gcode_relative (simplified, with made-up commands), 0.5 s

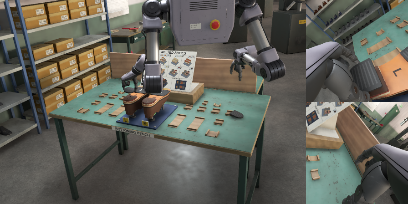R 307 -290 220, 16 -1 -99, 97 18 16, 55, tips 15 -1 124, 25 94 125, 5 43 74, -11 40 66, -27 38 59. L 263 389 203, 6 7 -100, -38 -92 -8, 43, tips 15 -6 124, 24 -85 126, 5 -44 66, -12 -42 58, -27 -39 53. Base. Camera -1419 278 837, 92 -2 -40, -5 -100 -7

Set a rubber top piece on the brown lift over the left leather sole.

T1 G91 G1 X0.0 Y0.0 Z0.0 A0.0 B0.0 C0.0 S55.5
T2 G91 G1 X3.6 Y8.0 Z-21.9 A-6.2 B1.1 C-0.9 S28.7
